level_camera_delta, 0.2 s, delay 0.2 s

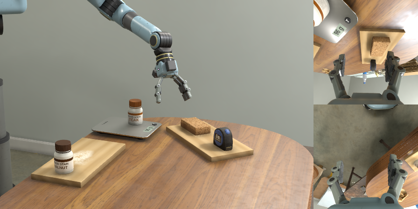R -645 428 1384, 0 100 0, 90 0 43, 104. L 69 532 1812, 21 87 -45, 91 0 42, 96. Camera 828, 0 29 96, 100 -1 0

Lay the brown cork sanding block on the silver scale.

R500500500500500500500 L556516501500499500500
